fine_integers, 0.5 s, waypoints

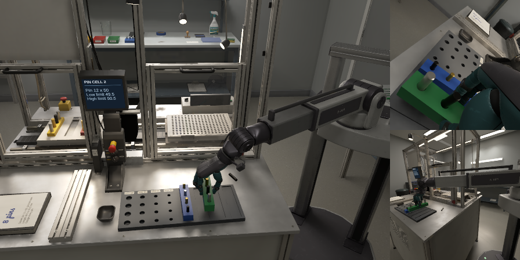R 764 -312 971, 2 2 -100, 66 -76 0, 29, tips 15 24 122, 21 68 123, 4 68 123, -13 68 119, -28 63 107. Base. Camera 1513 172 1718, -71 -51 -49, -60 80 2
76409,-31180,97134,-29364,-10961,-432,2894,1532,2417,12191,2068,6782,12321,404,6839,12300,-1286,6839,11936,-2772,6283,10745,0,0,0

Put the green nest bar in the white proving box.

71329,-25828,101121,-30148,-8317,-488,1417,1731,5164,11192,2068,5029,11920,425,6212,12095,-1177,6548,11851,-2775,6274,10745,30,8,-4
